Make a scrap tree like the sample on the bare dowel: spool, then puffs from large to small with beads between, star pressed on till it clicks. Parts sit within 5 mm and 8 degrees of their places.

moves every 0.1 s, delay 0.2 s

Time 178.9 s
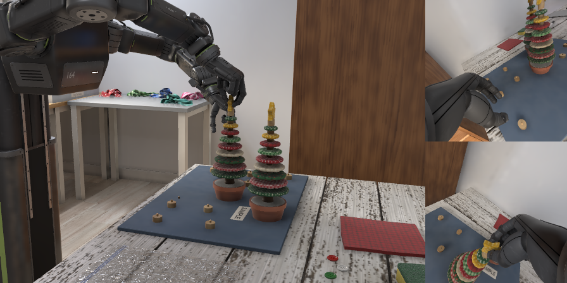C512 R516534532505599513595499470006t511528604i520546605m504548605r491536547l481535543e446475474 L510565596485594470411500546026t512480605i520442606m505441606r492466556l482467550e460503682

R498506498t502514496i499494498m501493498
R498502498t499500500i500499500m500499500
R498502499t500499500i500501500m500501500
R498502499t500499500i500502500m499502500
Rt500499500i500502500m499502500
Rt500498500i500503500m499503500
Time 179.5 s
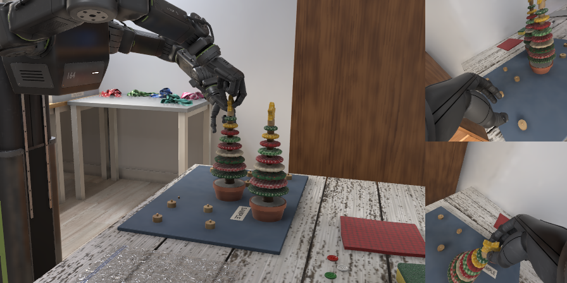C512 R516535532504599512595500470010t511526604i520548605m504549605r491536547l481535543e446475474 L510565596484594470411500546026t512480605i520442606m505441606r492466556l482467550e460503682

Rt501494500i500508500m500507500r500498502l500499503
Rt501496500m501507500r501497503l500499502
Rm502504500r500499505l501498505
Rt501500500r500500503l500500503
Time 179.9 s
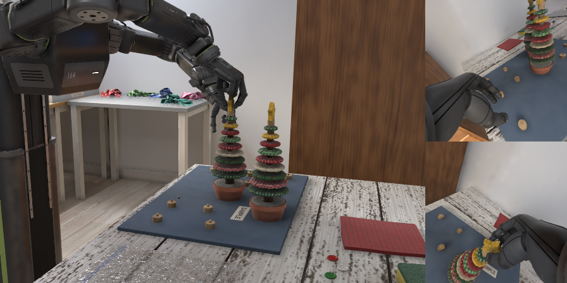C512 R516535532504599512595500470018t511523604i520553605m503554605r491535548l481535544e446475474 L510565596485594470411500546026t512480605i520442606m505441606r492466556l482467550e460502682

Rt501500500m501500500r500500502l500500503
R498497499r500500502l500500501
R498487497l500500501
R495476495r500500502
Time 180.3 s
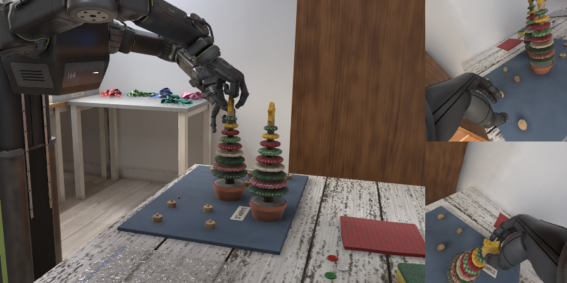C512 R516535532504599512595500470023t512522604i520557605m505557605r492534552l481534548e446475474 L510565596484594470411500546026t512480605i520442606m505441606r492466556l482467550e460502682

R486472490r500500502l500500501
R476475485
R464482479l501499501e472489475
R457487476r500500501l501499501e466491471
